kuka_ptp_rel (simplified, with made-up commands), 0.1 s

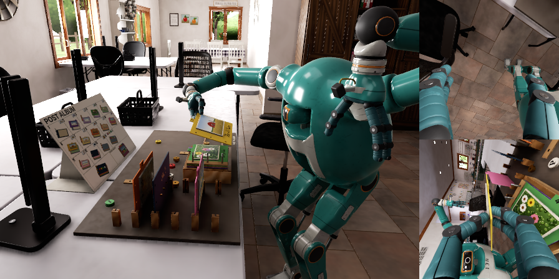R joints 45 87 -26 108 -17 50 -103, 467 -187 963, 11 97 -22, 21 -24 -95, 1, tips 0 -9 144, 12 9 146, -12 9 146. L joints 85 129 -42 120 -55 96 -66, 319 423 1053, 0 0 -100, 0 -100 0, 126, tips 0 75 145, 12 -74 147, -12 -74 147. Torso joints 393. Base. Camera 826 863 1275, -33 -87 -35, -94 35 1

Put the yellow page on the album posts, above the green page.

R: PTP_REL {A1 0.78, A2 -1.14, A3 -1.63, A4 -2.29, A5 0.08, A6 2.39, A7 2.43}
R: GRIP(0.0)
